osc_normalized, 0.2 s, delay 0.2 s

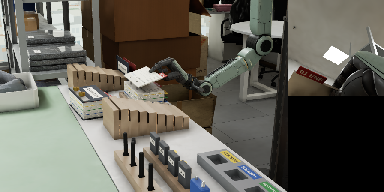R 524 234 127, 87 48 -13, 22 -14 97, 0, tips 19 48 148, 22 65 150, 8 54 76, -13 52 68. Base. Camera 286 1945 583, 15 -94 -31, -99 -16 -1

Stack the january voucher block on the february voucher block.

[0.001, -0.001, -0.032, 0.000, 0.000, 0.000, 1.00, 0.000, 0.000, 0.000, 0.000, 0.000, 0.000, 0.000, 0.000, 0.000, 0.000, 0.000, 0.000, 0.000, 0.000, 0.000]
